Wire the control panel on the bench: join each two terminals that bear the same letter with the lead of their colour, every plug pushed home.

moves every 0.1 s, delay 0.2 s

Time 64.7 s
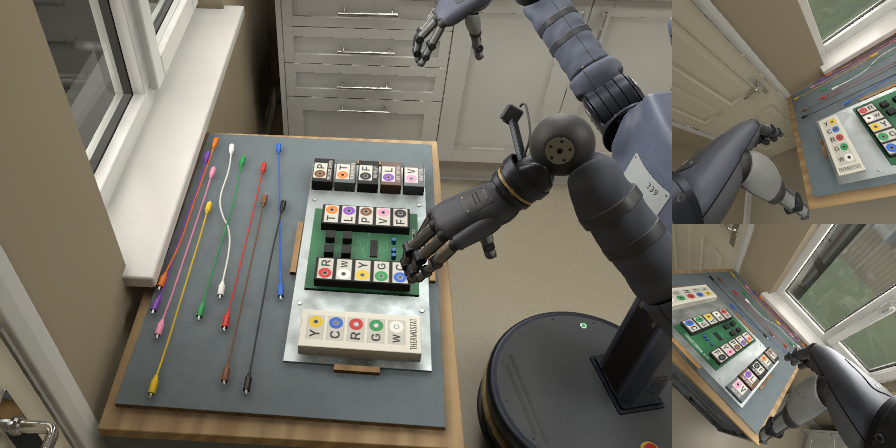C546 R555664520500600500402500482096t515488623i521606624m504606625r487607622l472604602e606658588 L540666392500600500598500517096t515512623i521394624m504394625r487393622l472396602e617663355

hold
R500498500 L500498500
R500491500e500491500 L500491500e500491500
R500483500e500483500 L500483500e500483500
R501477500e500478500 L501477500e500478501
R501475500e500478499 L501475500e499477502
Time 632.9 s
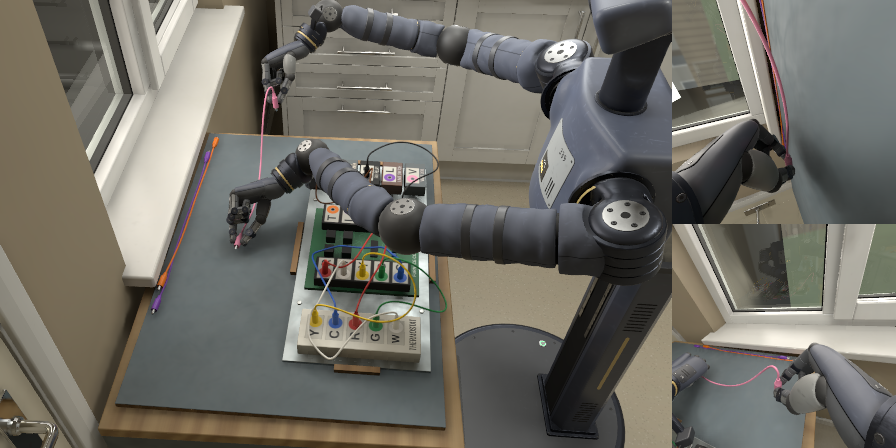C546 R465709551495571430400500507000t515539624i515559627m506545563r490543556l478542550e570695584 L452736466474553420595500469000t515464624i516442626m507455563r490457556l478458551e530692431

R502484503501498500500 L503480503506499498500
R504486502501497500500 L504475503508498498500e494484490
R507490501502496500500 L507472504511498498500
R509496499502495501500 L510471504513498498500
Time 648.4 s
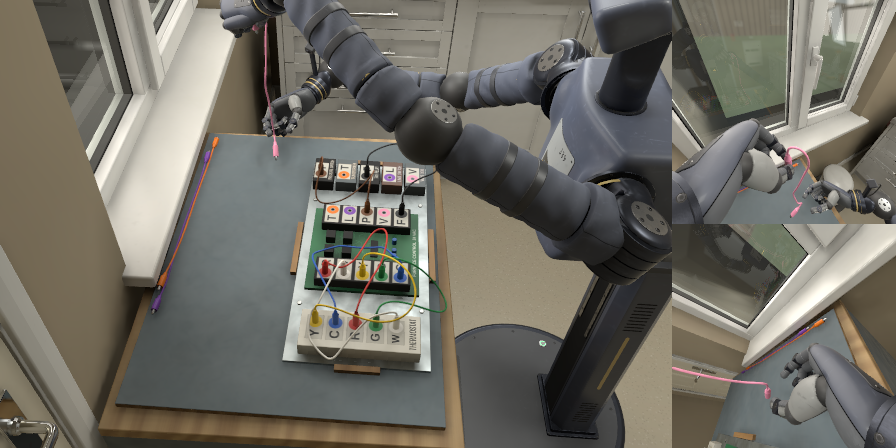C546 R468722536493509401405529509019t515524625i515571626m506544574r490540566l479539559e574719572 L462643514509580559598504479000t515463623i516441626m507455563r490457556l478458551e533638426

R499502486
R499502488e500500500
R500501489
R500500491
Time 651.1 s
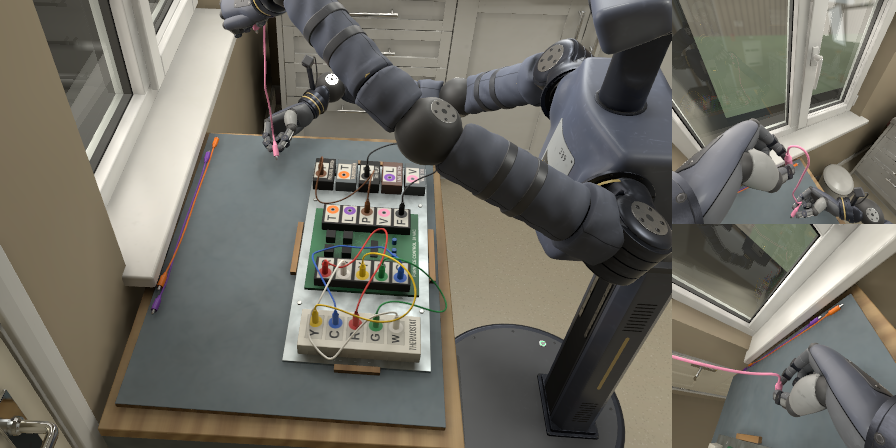C546 R466724525493510401405530510000t515536624i516558626m506544573r490540565l478539559e573721570 L462643514509580559598504479000t516463624i516441626m507455563r490457556l478458551e533638426

Rm500500497r500500497
Rm500500497l500500498
Rm500500497r500500497l500500498
hold
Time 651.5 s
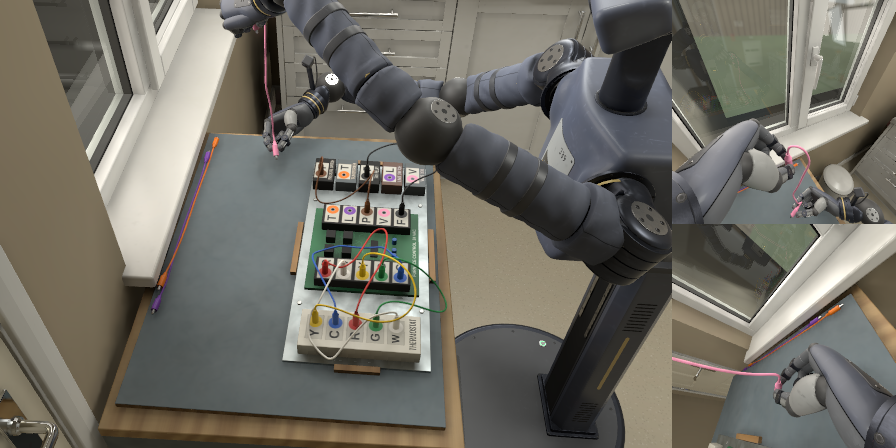C546 R466724525493510401405530510000t515537624i517558626m506544569r491540561l479540555e573721570 L462643514509580559598504479000t516463624i516441626m507455563r490457556l478458551e533638426

Rm500500497r499501497l500501498
Rt502516494i501483493m500500497l500501498
R500498500t503520492i503480491m500500497
R500496500t503521492i504479491m500501498r500501499l500501499
R500495500l500501499
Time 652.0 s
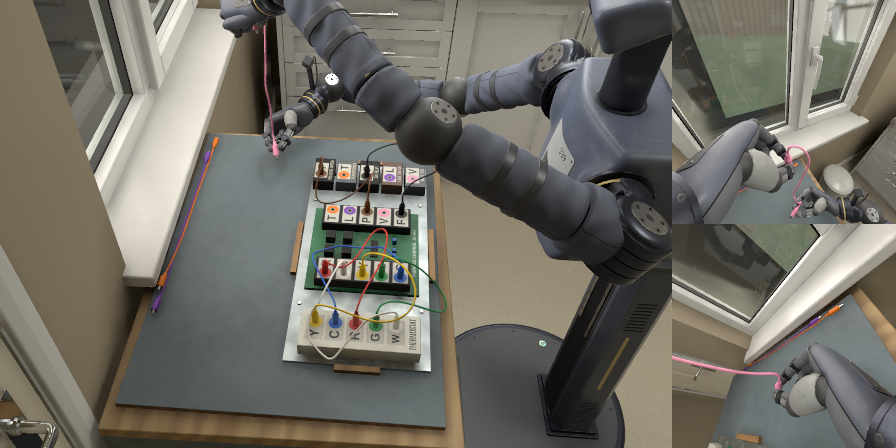C546 R466724525493510401405530510000t515537624i516557626m506544565r490541558l479541552e573721570 L462643514509580559598504479000t516463624i516441626m507455563r490457556l478458551e533638426

R500495500t507519492i496480490m500501499r500501499
Rt510519493i501480491r500501499
hold
Rt507518493i501483493r500501499
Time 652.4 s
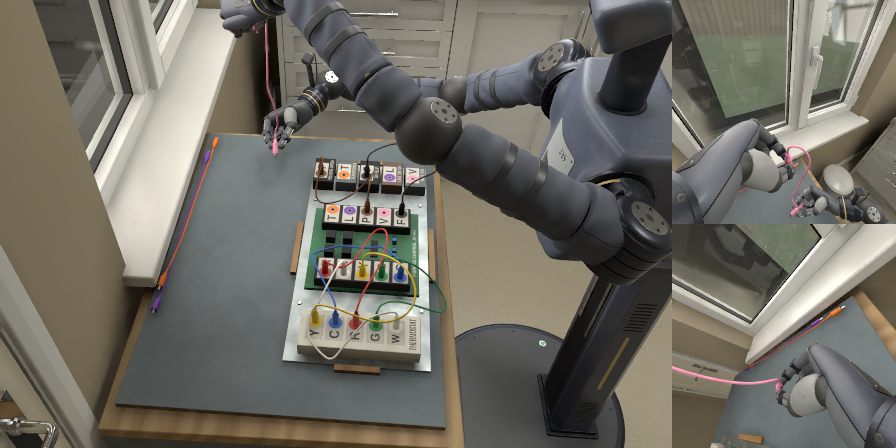C546 R466722525493510401405530510000t512537624i516557625m506545563r490542557l478542551e573721570 L462643514509580559598504479000t516463624i516441626m507455563r490457556l478458551e533638426

Rt506514495i494485493
Rt509513495i495484493
Rt509515495i499484494
Rt505513496i501489496
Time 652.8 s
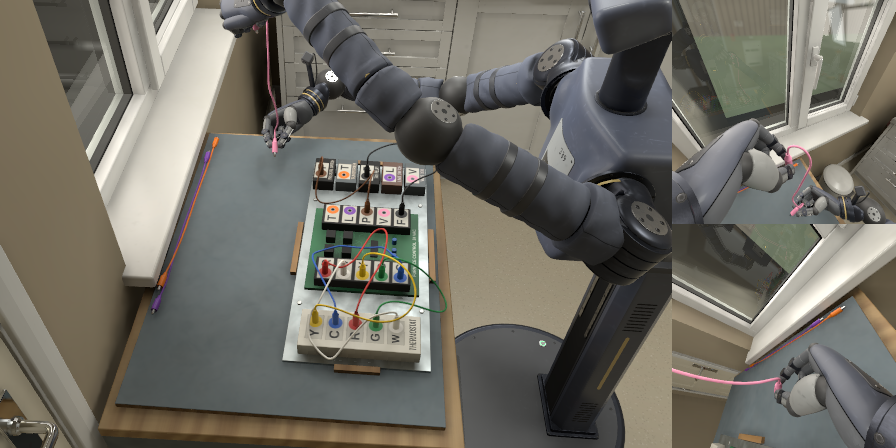C546 R466722525493510401405530510000t515537624i517557626m506545563r490543556l478542551e573721570 L462643514509580559598504479000t516463624i516441626m507455563r490457556l478458551e533638426

Rt499510497i501493498 Lt500490497
Rt495504498i501495498
Rt495506498i501493497
Rt495498502i500500501m500498512r500498510l501497509
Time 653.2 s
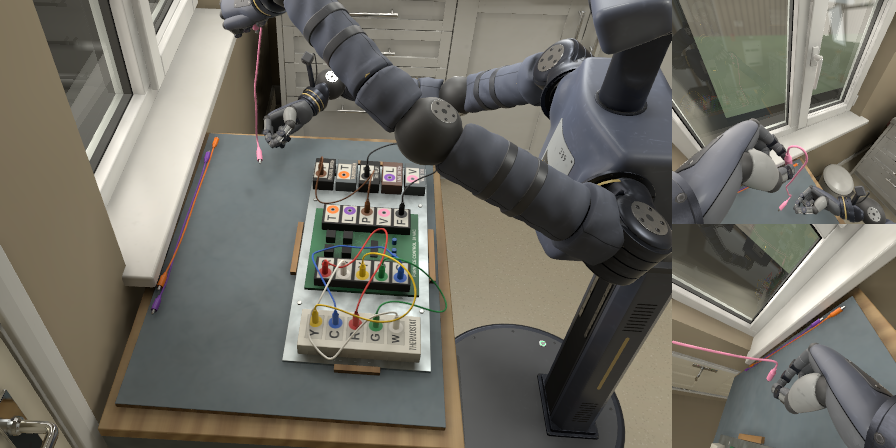C546 R466722525493510401405530510000t521542623i517553624m506545563r490543556l478542551e573721570 L462643514509580559598504479000t515463624i516441626m507455563r490457556l478458551e533638426

Rt496499502
Rt496501501i500498501
Rt499504499i501496499m500501502l500500501
Rt500513495i502487495m500501498r500500498l500501498
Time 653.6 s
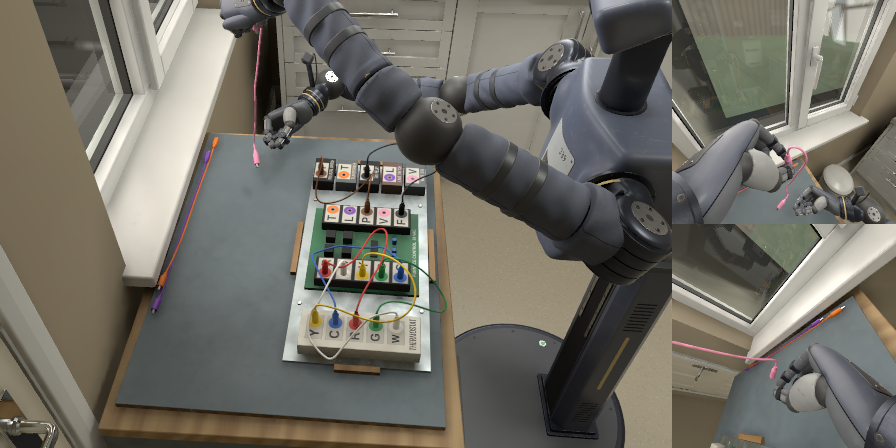C546 R466722525493510401405530510000t516540625i516554626m507543573r490540565l479539559e573721570 L462643514509580559598504479000t515463624i516441626m507455563r490457556l478458551e533638426

Rt501515495i503486495m500500497r500500497l501500497
Rt500505499i501495499m500500497r500500497l501501497
Rm500500497r500500497l501500497
Rm500500497r500500497
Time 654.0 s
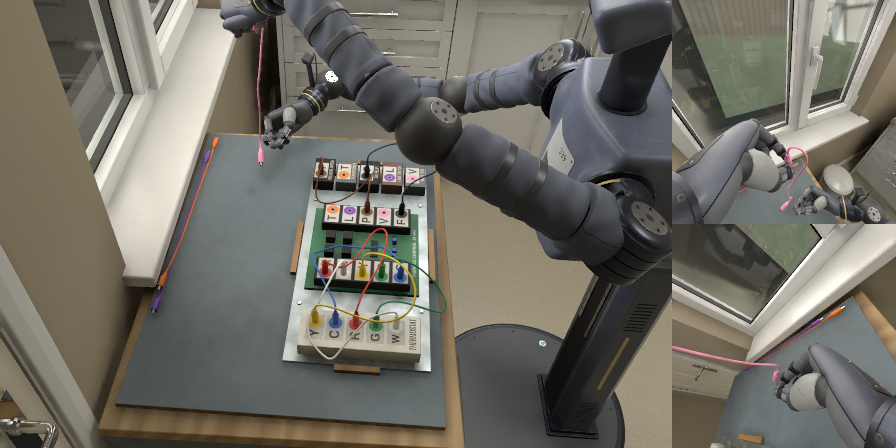C546 R466722525493510401405530510000t516542624i518552626m506544572r490541563l479539557e573721570 L462643514509580559598504479000t515463624i516441626m507455563r490457556l478458551e533638426

Rt500504498i500496498m500500497r500501498l500501499
Rm500500499r500501500
hold
Rt500503499i500501500m500500502r500500502l500500502
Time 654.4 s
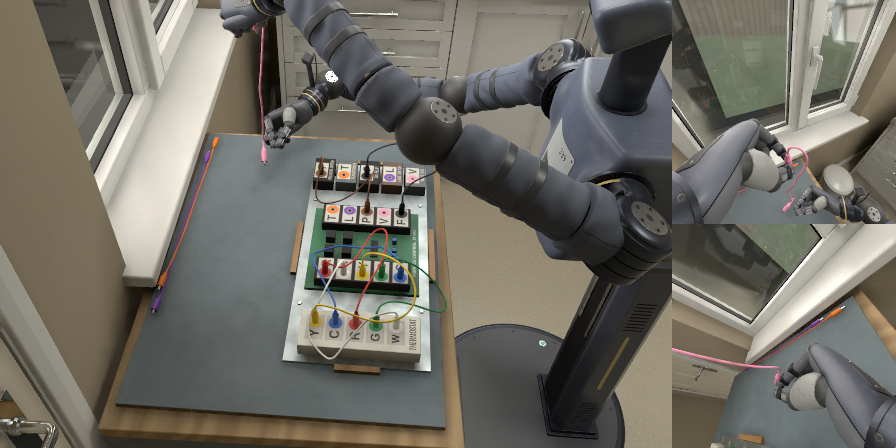C546 R466722525493510401405530510000t515540625i517551625m507544568r490541560l479540555e573721570 L462643514509580559598504479000t515463624i516441626m507455563r490457556l478458551e533638426

Rm500500504r500499503l500499503
Rr500499503
Rm500500503r500499502l500499502
Rr500500502
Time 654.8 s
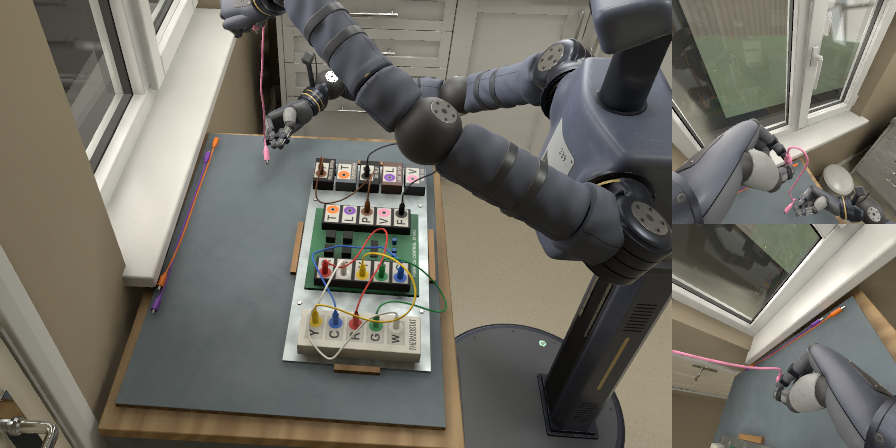C546 R466722525493510401405530510000t515539625i517550625m507544571r490541563l479540557e573721570 L462643514509580559598504479000t515463624i516441626m507455563r490457556l478458551e533638426

hold
hold
hold
hold
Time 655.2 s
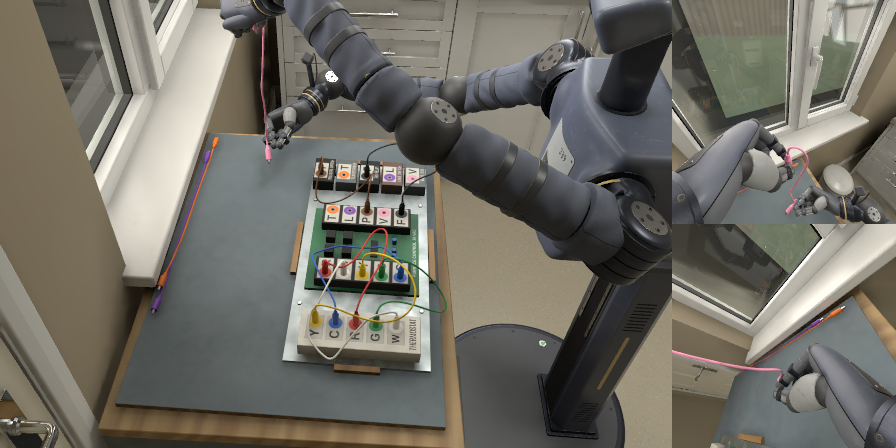C546 R466722525493510401405530510000t515539625i517550625m507544573r491540565l479539559e573721570 L462643514509580559598504479000t515463624i516441626m507455563r490457556l478458551e533638426

hold
hold
hold
hold
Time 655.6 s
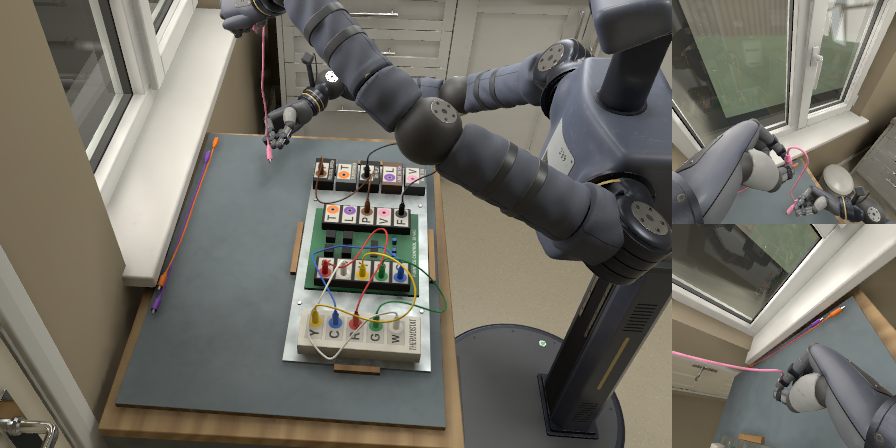C546 R466722525493510401405530510000t515539625i517550625m507544573r491540565l479539559e573721570 L462643514509580559598504479000t515463624i516441626m507455563r490457556l478458551e533638426

Rt499503499i500502501
hold
Rt500505498i501500499
Rt500506498i501497499m500500498r499500498l500501499
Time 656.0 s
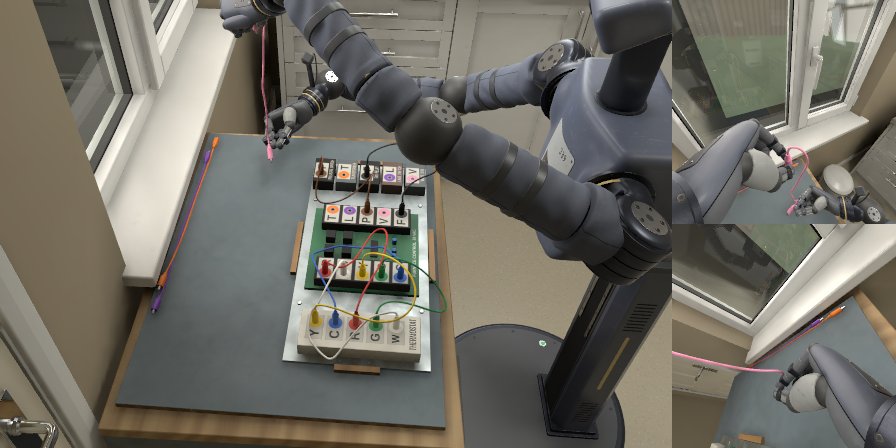C546 R466722525493510401405530510000t515539625i517551626m507544573r491540565l479539559e573721570 L462643514509580559598504479000t515463624i516441626m507455563r490457556l478458551e533638426

R501500501m500500497r500500497l501501498
R502502507t500504499i500499500r500500497
R502503509r500500499
Rt500505498i500498499
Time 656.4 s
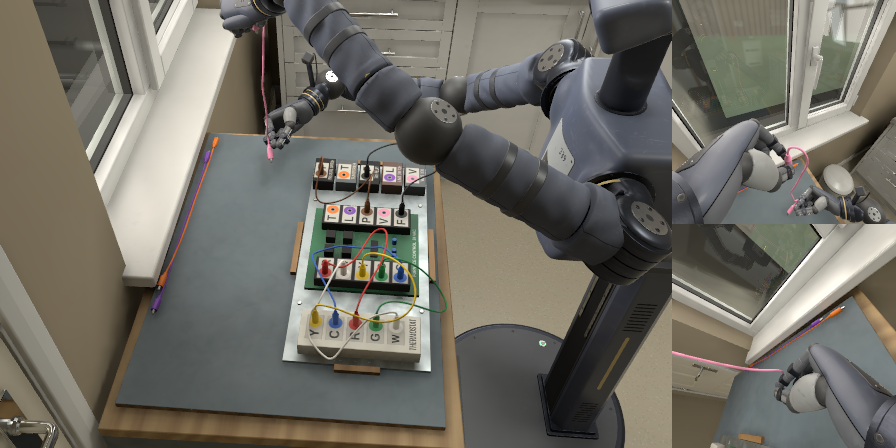C546 R467722526493510401405530509000t515540624i518550625m507544571r490541563l479540557e573721570 L462643514509580559598504479000t515463624i516441626m507455563r490457556l478458551e533638426

Rm500500499r500500499l500500499
Rr500501499
Rt500504499i500501500
Ri500501500m500500501
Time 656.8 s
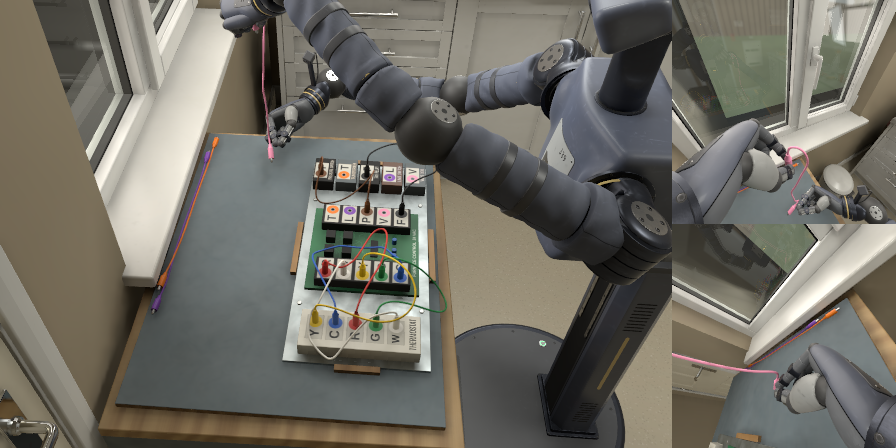C546 R467723528493510401405530510000t514539624i518550625m507544570r490541562l479540556e574721571 L462643514509580559598504479000t515463624i516441626m507455563r490457556l478458551e533638426

Rr500500501l500500501
Rt500504498i500502500
R500500500m500500501r500499501
R500500501l500500501
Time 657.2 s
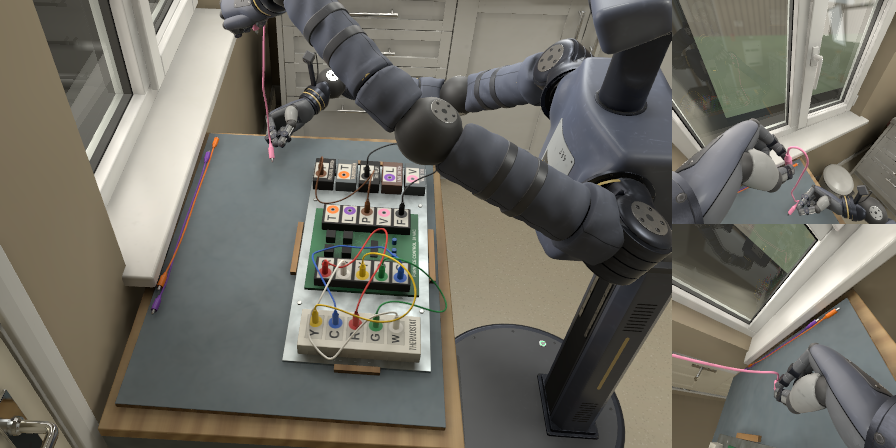C546 R467723528493510401405530510000t514539624i518550625m507544570r490541562l479540556e574721571 L462643514509580559598504479000t515463624i516441626m507455563r490457556l478458551e533638426

R501501504t500505498i500500499
R502502509m500500499r500500499l500500499
R503504514i501501500m500500498
R502502514t501498500i500507501m499500500r500501500l501500500
R502500512t500487501i498518502m500500503r500500502l500500502
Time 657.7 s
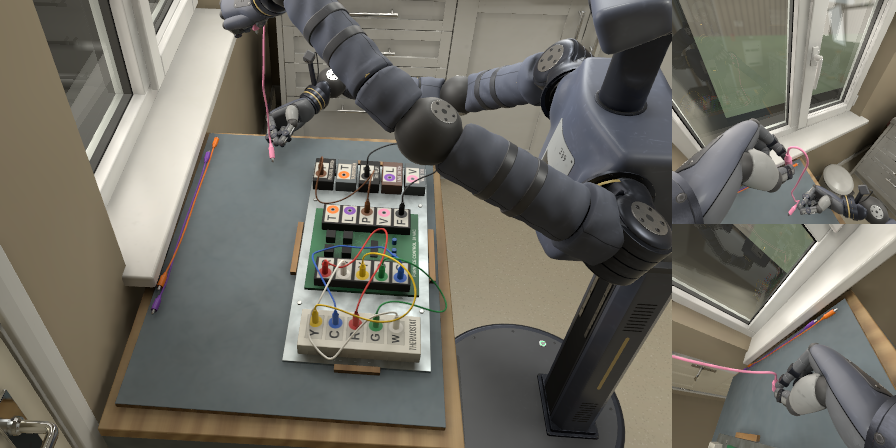C546 R467724530493510401405530509000t514539624i518550625m507544571r490540563l478540557e574720571 L462643514509580559598504479000t515463624i516441626m507455563r490457556l478458551e533638426

R501499510t500481500i498524501m500500504r500499503
R501499509t500485500i498518499m500500503r500500502l500500502
Ri498508499r500500502
Rt500499500
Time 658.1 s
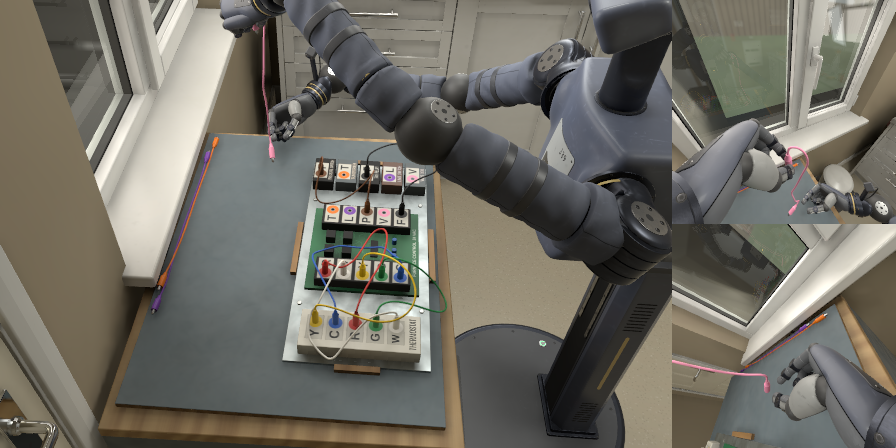C546 R468724535493509401405530510011t514528624i517565627m506543573r490540564l478540558e574720572 L462643514509580559598504479000t515463624i516441626m507455563r490457556l478458551e533638426

Rl500499501
hold
hold
R500499500t501501500
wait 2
